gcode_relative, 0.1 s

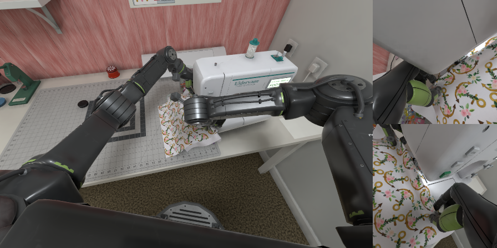R 447 -24 103, 1 0 -100, 82 -57 1, 0, tips 13 39 123, 17 53 124, 7 45 62, -10 43 56, -22 42 51. L 649 55 98, 2 -4 -100, -34 94 -5, 0, tips 19 -45 122, 18 -59 124, 6 -45 62, -10 -43 56, -22 -42 51. Base. Head 8 53. Camera 97 11 580, 59 9 -80, 15 -99 0

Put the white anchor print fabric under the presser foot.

T1 G91 G1 X0.1 Y-0.5 Z2.0
T1 M100 (thumb) -0.7 -4.5 2.0
T1 M100 (index) -0.9 3.7 2.2
